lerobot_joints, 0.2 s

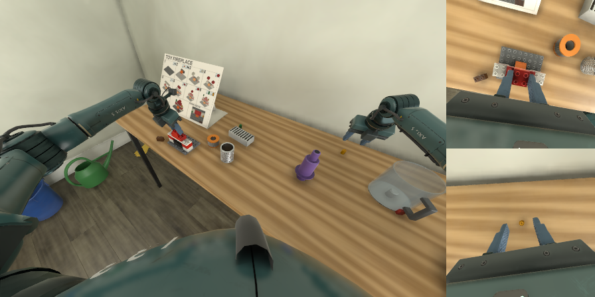R joints 68 45 -58 55 -121 73 25, 644 -453 85, 37 -13 -92, -33 -94 0, 51. L joints 68 45 -64 78 -107 77 -2, 596 279 93, 28 -15 -95, -50 -87 -1, 31. Torso joints 310. Base. Camera 109 11 500, 70 10 -71, 14 -99 0
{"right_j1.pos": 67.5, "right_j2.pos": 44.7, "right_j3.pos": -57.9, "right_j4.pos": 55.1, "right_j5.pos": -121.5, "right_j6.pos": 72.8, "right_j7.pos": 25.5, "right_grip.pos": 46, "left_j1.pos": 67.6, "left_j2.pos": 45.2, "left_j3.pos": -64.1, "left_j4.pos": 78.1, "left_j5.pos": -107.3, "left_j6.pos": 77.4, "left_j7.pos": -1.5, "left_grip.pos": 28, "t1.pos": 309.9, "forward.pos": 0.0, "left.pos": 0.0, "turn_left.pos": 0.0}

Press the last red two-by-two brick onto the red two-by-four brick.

{"right_j1.pos": 67.7, "right_j2.pos": 44.4, "right_j3.pos": -58.0, "right_j4.pos": 54.5, "right_j5.pos": -121.6, "right_j6.pos": 72.8, "right_j7.pos": 25.3, "right_grip.pos": 46, "left_j1.pos": 66.9, "left_j2.pos": 44.6, "left_j3.pos": -64.5, "left_j4.pos": 76.9, "left_j5.pos": -107.4, "left_j6.pos": 76.7, "left_j7.pos": -2.2, "left_grip.pos": 0, "t1.pos": 309.3, "forward.pos": 0.0, "left.pos": 0.0, "turn_left.pos": 0.0}
